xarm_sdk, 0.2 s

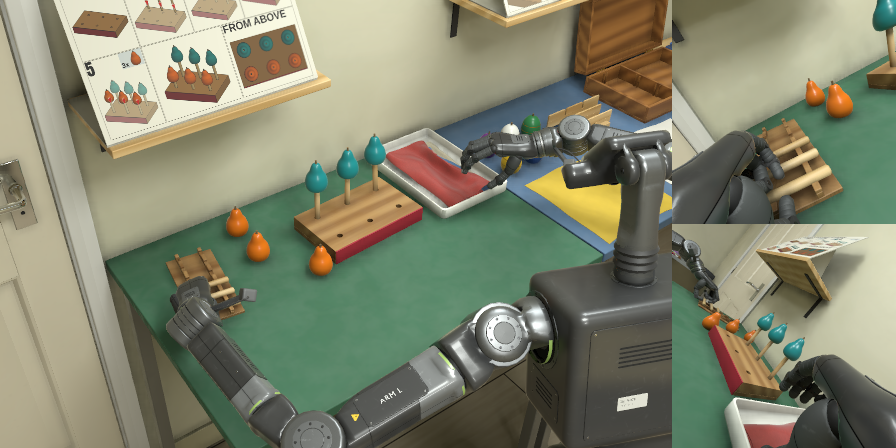R 644 33 95, 15 56 -82, 17 80 58, 62, tips 15 8 124, 21 85 125, 4 85 125, -13 86 121, -27 88 109. L 425 657 15, 37 -21 -90, -92 -23 -32, 9, tips 17 -30 106, 18 -64 107, 6 -43 74, -10 -40 66, -21 -39 60. Base. Camera -673 643 1083, 77 -16 -62, -21 -98 0
right.set_servo_cartesian([643.8, 32.5, 95.5, 144.8, 1.6, 167.2])
right.set_gripper_position(550)
right.move_thumb(15.4, 8.0, 124.5)
right.move_index(21.3, 85.2, 125.4)
right.move_middle(3.7, 85.1, 125.5)
right.move_ring(-12.5, 85.6, 121.4)
right.move_little(-27.3, 88.0, 109.0)
left.set_servo_cartesian([424.5, 656.7, 14.7, -160.5, -16.3, -81.6])
left.set_gripper_position(81)
left.move_thumb(17.1, -29.6, 106.0)
left.move_index(17.8, -64.3, 107.4)
left.move_middle(6.3, -43.3, 74.4)
left.move_ring(-9.6, -40.0, 66.1)
left.move_little(-21.2, -38.9, 59.6)
base.move(0.0, 0.0, 0.0)

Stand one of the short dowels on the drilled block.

right.set_servo_cartesian([643.9, 32.6, 95.2, 144.8, 1.6, 167.2])
right.set_gripper_position(555)
right.move_thumb(15.4, 7.2, 124.4)
right.move_index(21.3, 85.3, 125.5)
right.move_middle(3.7, 85.3, 125.5)
right.move_little(-27.2, 88.0, 109.0)
left.set_servo_cartesian([424.8, 656.8, 10.7, -160.3, -16.3, -81.6])
left.move_thumb(17.1, -29.4, 105.3)
left.move_index(17.7, -64.4, 107.5)
left.move_middle(6.2, -43.3, 74.6)
left.move_ring(-9.6, -39.9, 66.0)
left.move_little(-20.7, -38.9, 59.5)
base.move(-0.1, -0.1, 0.0)
